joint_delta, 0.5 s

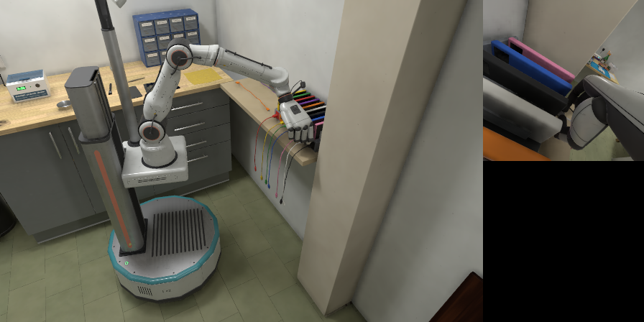R joints 5 20 93 -62 64 77, 698 -178 926, 12 -2 -99, 27 -96 5, 1, tips 25 50 155, 26 81 157, 9 64 89, -15 61 80, -31 59 72. Torso joints 392. Base. Camera 241 -1273 1728, 13 78 -61, 98 -18 -1

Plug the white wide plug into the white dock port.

R508487519516457483499t501508496i501493496m500500500r500500500l501500500 B500500500
